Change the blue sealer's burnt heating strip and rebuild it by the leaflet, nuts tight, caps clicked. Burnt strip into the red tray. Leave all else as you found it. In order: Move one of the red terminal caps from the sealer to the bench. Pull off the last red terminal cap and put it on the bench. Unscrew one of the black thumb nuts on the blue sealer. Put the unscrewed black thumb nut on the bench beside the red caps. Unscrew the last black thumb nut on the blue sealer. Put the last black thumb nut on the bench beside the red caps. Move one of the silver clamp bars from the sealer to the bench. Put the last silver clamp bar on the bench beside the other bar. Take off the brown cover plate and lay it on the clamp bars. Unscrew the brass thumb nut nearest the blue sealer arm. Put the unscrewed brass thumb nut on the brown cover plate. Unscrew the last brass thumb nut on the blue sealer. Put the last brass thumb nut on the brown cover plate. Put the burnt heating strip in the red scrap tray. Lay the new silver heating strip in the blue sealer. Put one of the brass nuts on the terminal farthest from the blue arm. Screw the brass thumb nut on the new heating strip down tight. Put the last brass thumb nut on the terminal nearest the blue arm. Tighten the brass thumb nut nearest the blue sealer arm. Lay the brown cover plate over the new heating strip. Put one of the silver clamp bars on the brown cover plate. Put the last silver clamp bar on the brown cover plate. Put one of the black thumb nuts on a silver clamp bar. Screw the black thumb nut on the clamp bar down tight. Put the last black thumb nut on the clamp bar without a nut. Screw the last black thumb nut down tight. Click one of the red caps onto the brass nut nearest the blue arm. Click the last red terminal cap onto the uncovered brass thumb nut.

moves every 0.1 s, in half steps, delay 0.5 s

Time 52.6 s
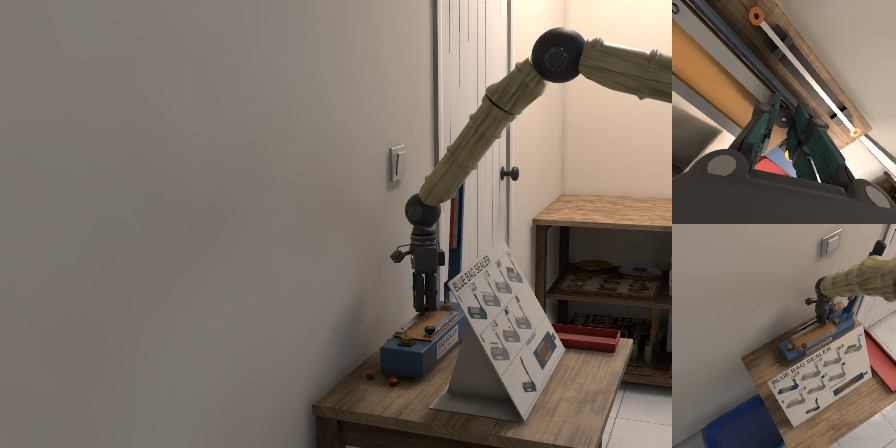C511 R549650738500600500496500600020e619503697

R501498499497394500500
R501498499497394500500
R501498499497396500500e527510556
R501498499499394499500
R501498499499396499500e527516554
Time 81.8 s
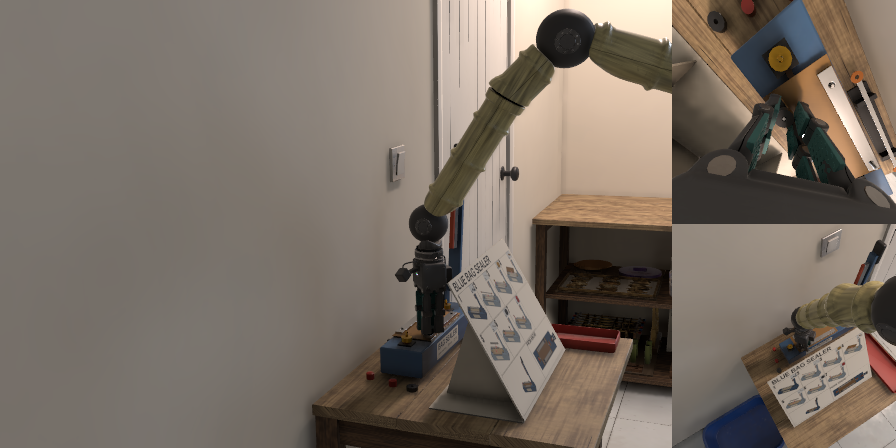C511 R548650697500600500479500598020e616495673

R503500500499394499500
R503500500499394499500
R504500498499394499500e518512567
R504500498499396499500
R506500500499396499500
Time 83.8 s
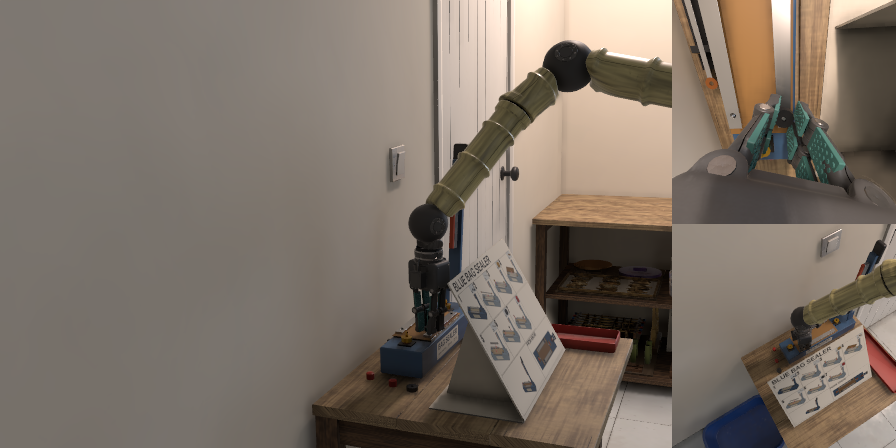C511 R548649697500600500579500438020e632509726

hold
hold
hold
R501498499
hold
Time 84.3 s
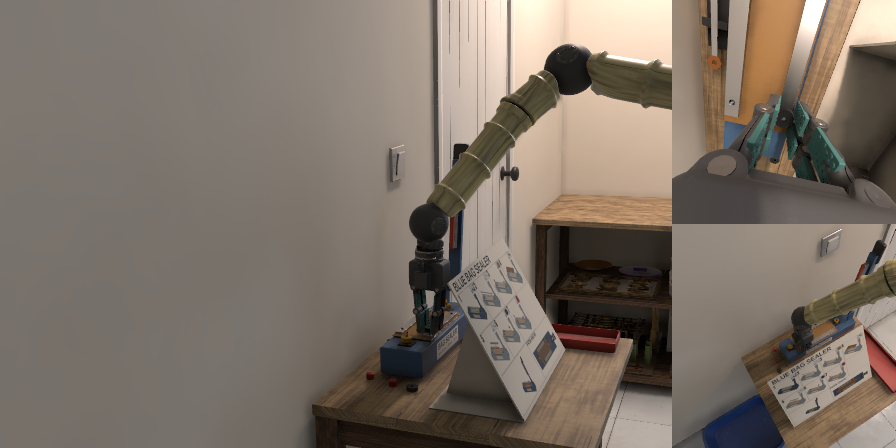C511 R548649697499600500588500453020e633511729

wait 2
R501498499500500500511
R503500500500504500500
R503502500501514499500
R503500500501548499500
R501498499500584500500
R500498497500600500500e488478471
R501496499500600500500
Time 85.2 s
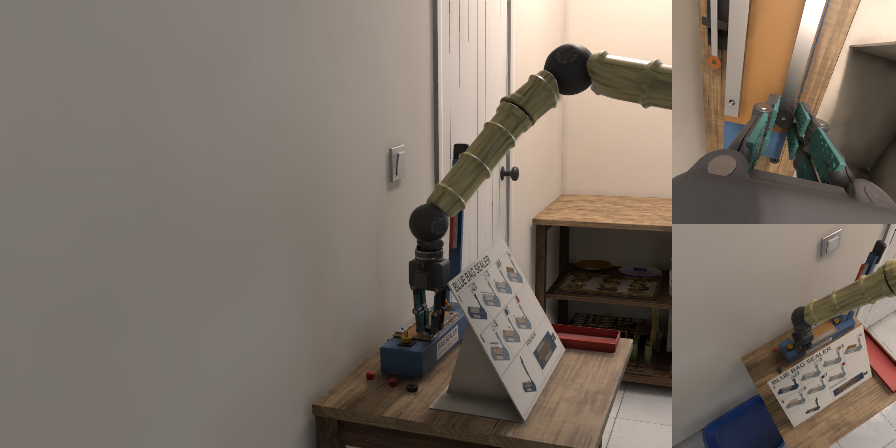C511 R548649697499600500588500453030e633511729

R500498500501602501500
R501498499503602500500e483476459
R501498499501602499500
R501498499500602500500
R501498499500602500500
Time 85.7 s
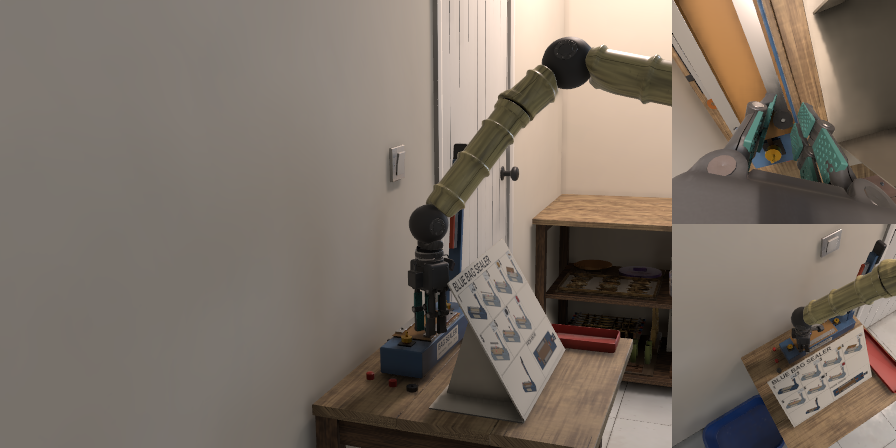C511 R548650697500600500541500409031e630507723

R500498497500600500500
R499496499503600500500e484482449
R500498500503600500500
R501498499500602500500
R501498499500602500500
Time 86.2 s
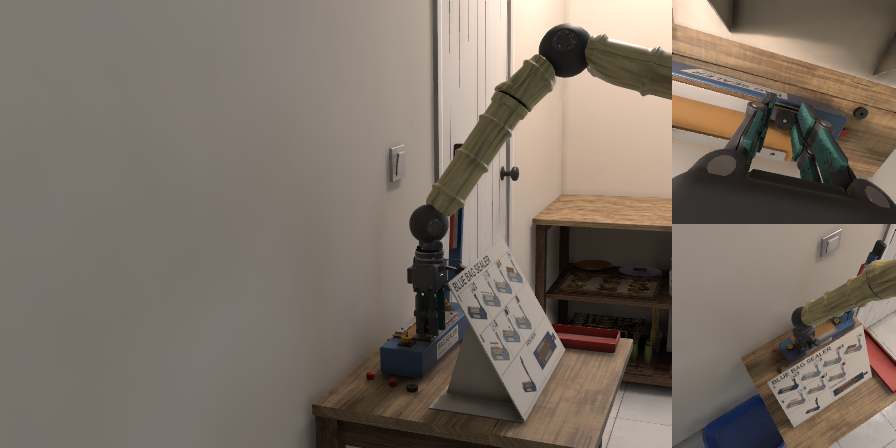C511 R549650697500600500447500415031e626501712

R501498499500600500500
R501498499501600501500e485494447
R500498500503602500500
R500498500501602499500
R501500499500600500500
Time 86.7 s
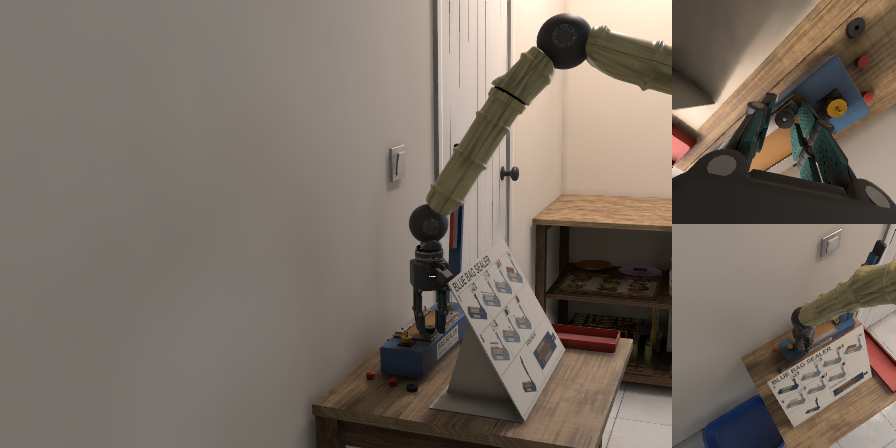C511 R548650697500600500400500498031e621496697

R501498499500596500485e491502452
R500498500500566500500
R500498500501528501500
R501498499501468501500
R501498499500418500500
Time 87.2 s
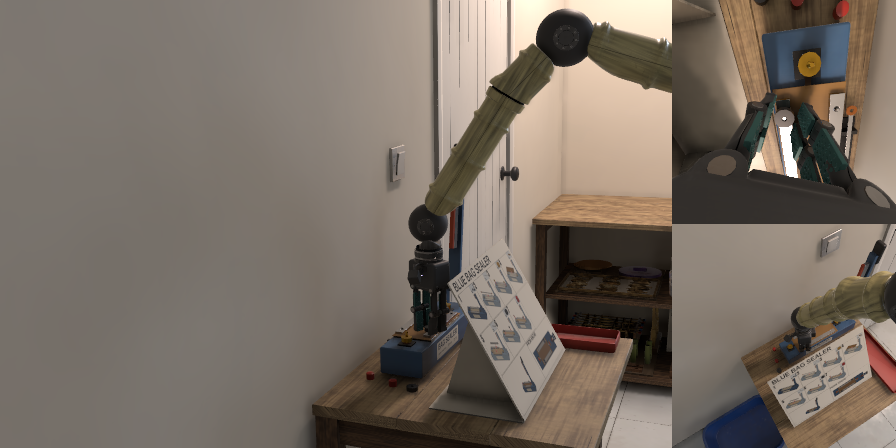C511 R548650697500600500443500582031e617494681

R503498500500398500500
R503498500500394500500e512500562
R501500499499394499500
R501500499499394499500
R501500499499396499500e517508566
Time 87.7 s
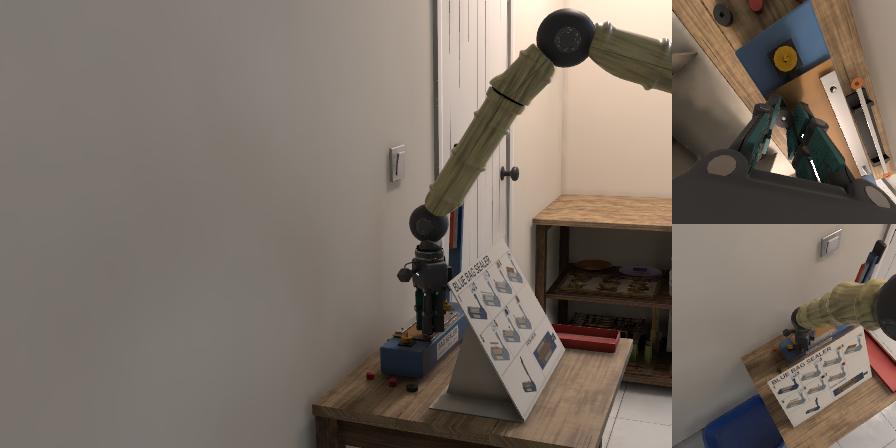C511 R548649697500600500460500592020e616495675

R503500497499396499500
R503500500497396500500
R504500498496396499500
R504500498499396499500e520522565
R504500498499396499500
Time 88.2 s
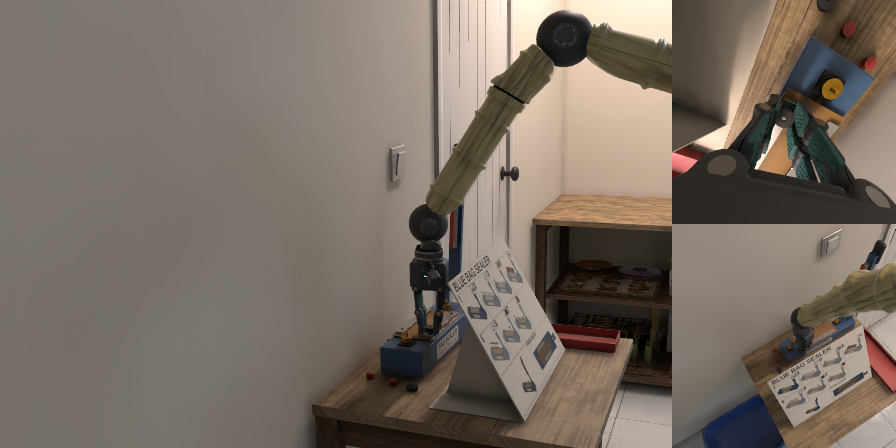C511 R548649697500600501401500514020e620495690

R504500498499394499500
R503500500499396499500
R503500500499398499500e519530554
R503500500499396499500
R503500500499394499500
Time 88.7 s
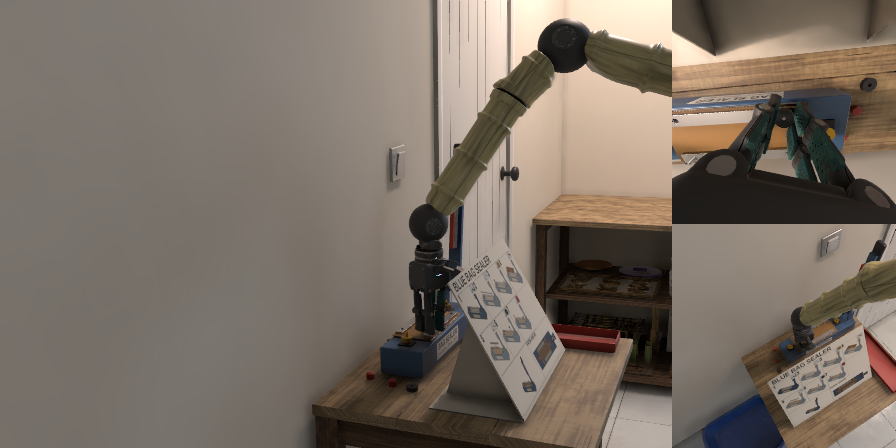C511 R548649697500600501435500424020e624498706

R503500500499396499500e518530543
R503500500499396499500
R503500500499404499500
R503500500499440499500
hold
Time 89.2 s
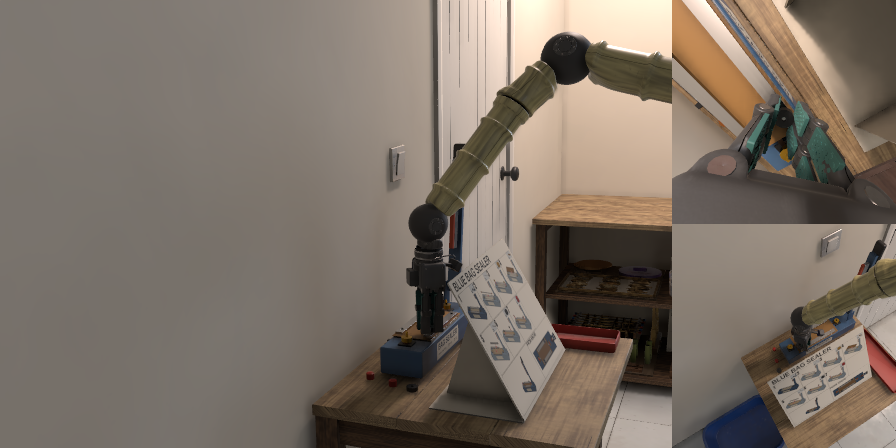C511 R548649697500600501530501405020e629505720

hold
hold
R503500500500504500511
R503502500500514500500e502504504
R501500499500550500500
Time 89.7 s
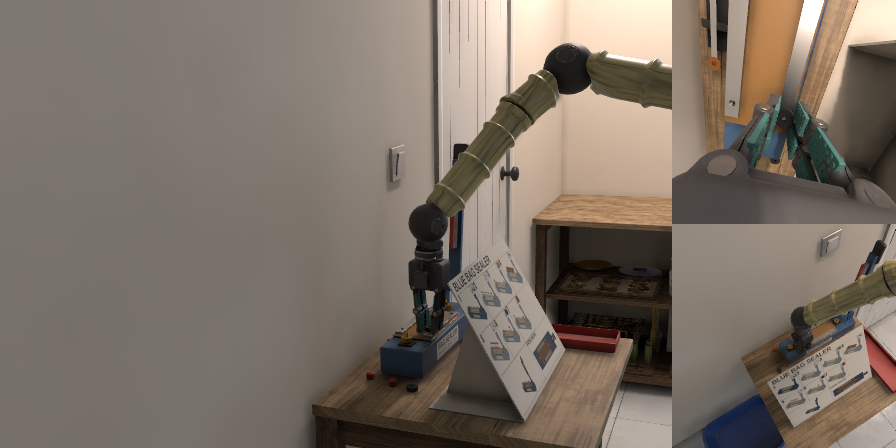C511 R548649697500600500588500453020e632511728

R501498499500584500500
R500496497500600500500
R501498499500602500500e485476465
R501496499500600500500
R501498499501600499500e485476460
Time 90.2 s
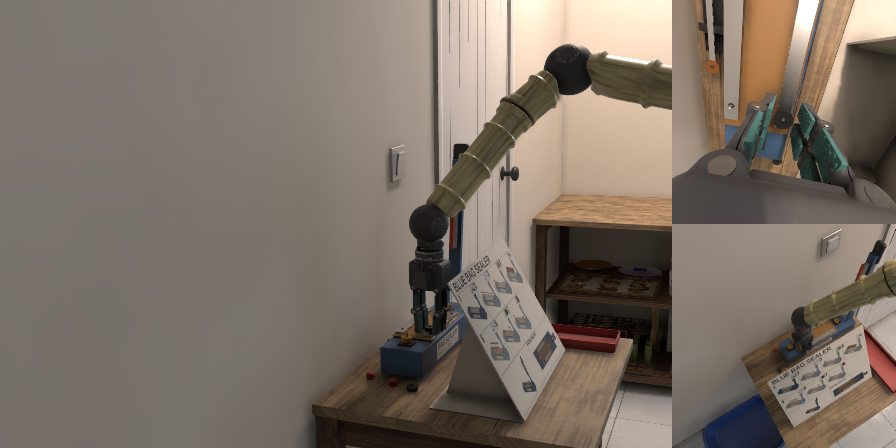C511 R548650697500600500583500445031e633511729

R500498497503600500500
R500498497501602501500
R501496499500602500500e484478454
R503498500500602500500
R500500500500600500500e483484450
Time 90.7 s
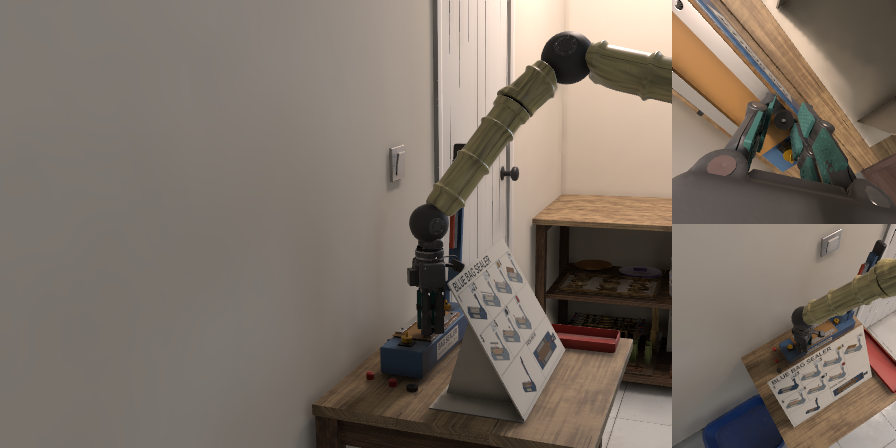C511 R549649697500600500503500400031e629505720

R500498497501600499500
R501498499501602499500e485486447
R501498499501602501500
R501498501501600501500
R499498499501600499500e487494446
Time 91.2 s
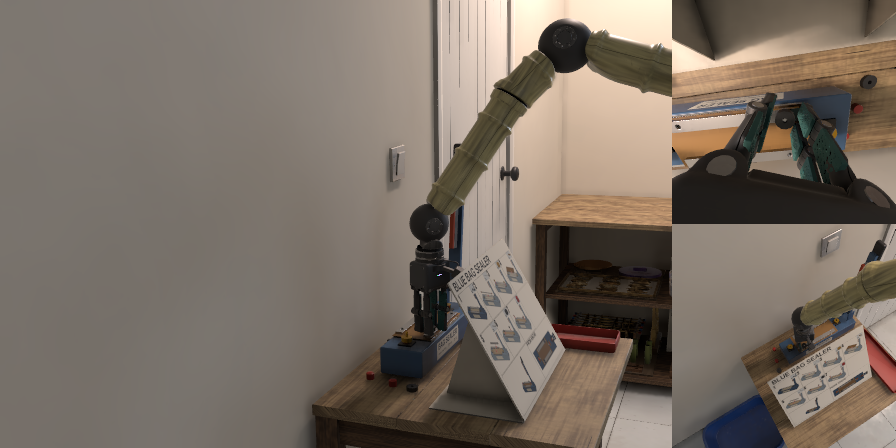C511 R549649697500600500418500442031e624498706

R500498497501600499500
R500498500500600500500
R500498500501600501500
R503498500501596501485e488502447
R501498499500568500500
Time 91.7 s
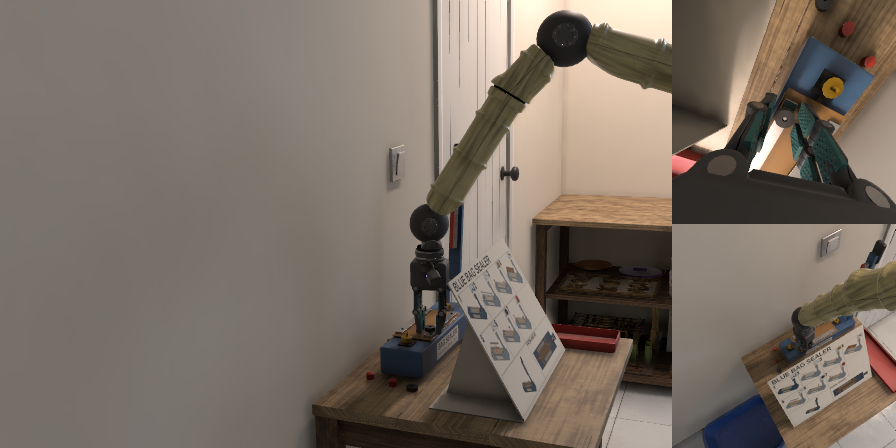C511 R548649697500600500407500536031e620495691

R500498500500530500500
R501500499500472500500
R501500499500422500500
R501500499500400500500e512498556
R501500499500398500500
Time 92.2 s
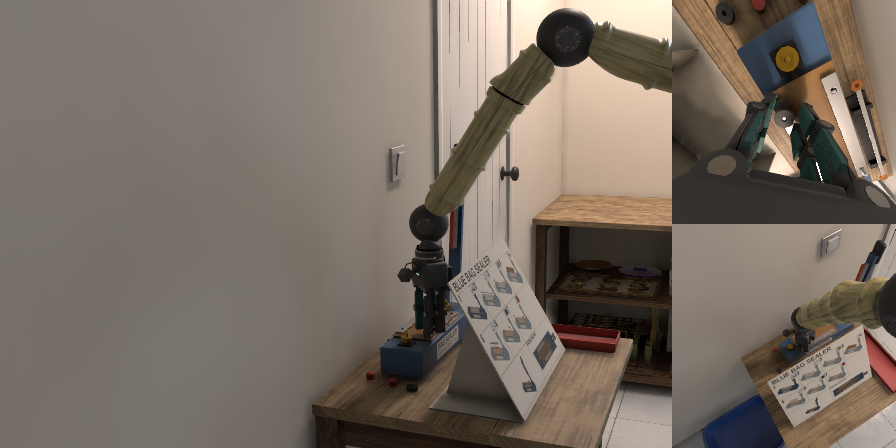C511 R548649697500600500472500596026e617494676

R501500499500400500500
R501500499499400499500e515506564
R501500499499398499500
R503500500497398500500
R503500497497400500500
